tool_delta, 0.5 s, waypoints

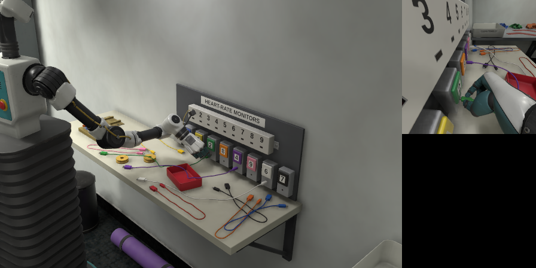R 37 912 1815, 51 80 31, 50 1 -86, 0, tips 14 37 124, 16 57 125, 6 45 63, -10 43 56, -22 42 51. Base. Camera 1829, 0 41 91, 100 -1 0

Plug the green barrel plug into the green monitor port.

R504498502498496501500t507530486i506470484m500500500r500500500l501500500 B500500500
